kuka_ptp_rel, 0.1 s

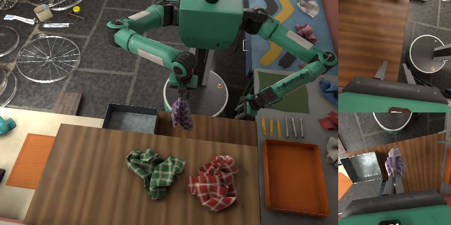R joints 115 25 -91 83 -69 101 -119, 608 -92 402, 0 0 -100, 2 100 0, 7. L joints 80 60 -84 114 100 -69 -40, 525 212 144, 0 -43 -90, -100 0 0, 41. Torso joints 577. Base. Camera 1162 -67 1277, -46 -7 -88, -13 99 -1

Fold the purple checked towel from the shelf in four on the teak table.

; hold
